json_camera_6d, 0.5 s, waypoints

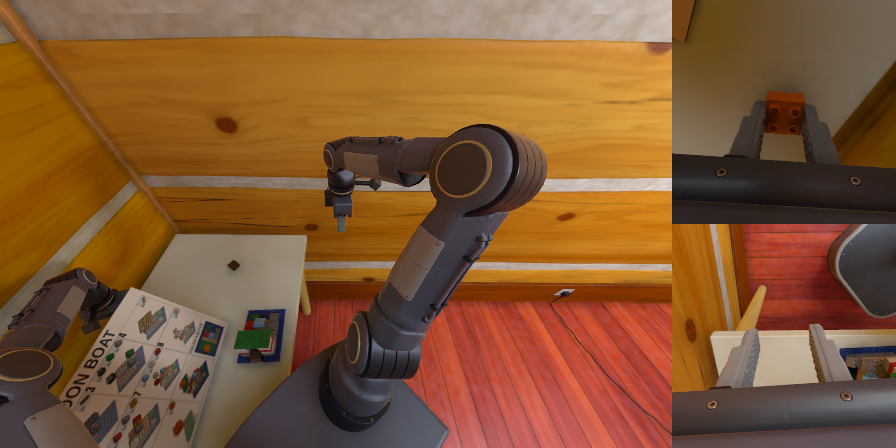R 14 -6 674, 0 68 73, 7 73 -68, 43. L -660 303 723, 0 68 74, -92 29 -27, 30. Base. Camera 1524, 0 -68 -73
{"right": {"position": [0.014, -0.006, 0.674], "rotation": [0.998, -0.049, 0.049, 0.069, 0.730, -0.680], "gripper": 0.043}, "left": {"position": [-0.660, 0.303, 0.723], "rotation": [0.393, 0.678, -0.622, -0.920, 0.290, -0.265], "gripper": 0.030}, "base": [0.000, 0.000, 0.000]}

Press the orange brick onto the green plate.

{"right": {"position": [0.014, -0.006, 0.675], "rotation": [0.998, -0.049, 0.049, 0.069, 0.729, -0.681], "gripper": 0.043}, "left": {"position": [-0.523, 0.190, 0.776], "rotation": [0.286, 0.701, -0.653, -0.958, 0.208, -0.197], "gripper": 0.000}, "base": [0.000, 0.000, 0.000]}
